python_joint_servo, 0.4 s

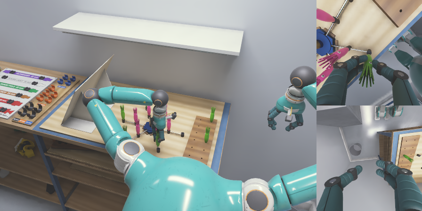R joints 166 93 -86 110 128 -114 -30, 359 -272 328, 16 1 -99, 0 100 1, 31, tips 0 -25 145, 12 24 147, -12 23 147. L joints 116 88 -60 139 -65 95 -57, 333 214 107, 0 3 -100, -75 -66 -2, 9, tips 0 13 144, 12 -11 146, -12 -14 146. Torso joints 375. Base. Camera -486 -124 975, 74 30 -60, 38 -92 0
right.servo_j([2.897, 1.615, -1.495, 1.928, 2.235, -1.985, -0.528])
right.gripper.move(0.031)
right.move_thumb(0.000, -0.025, 0.145)
right.move_index(0.012, 0.024, 0.147)
right.move_middle(-0.012, 0.023, 0.147)
left.servo_j([2.023, 1.529, -1.049, 2.431, -1.128, 1.665, -1.001])
left.gripper.move(0.009)
left.move_thumb(0.000, 0.013, 0.144)
left.move_index(0.012, -0.011, 0.146)
left.move_middle(-0.012, -0.014, 0.146)
torso.move(0.375)
base.move(0.000, 0.000, 0.000)

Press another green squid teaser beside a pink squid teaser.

right.move_thumb(0.000, -0.024, 0.146)
left.servo_j([2.000, 1.522, -1.058, 2.443, -1.156, 1.649, -0.994])
left.gripper.move(0.000)
left.move_thumb(0.000, -0.023, 0.120)
left.move_index(0.012, 0.020, 0.128)
left.move_middle(-0.012, 0.017, 0.128)
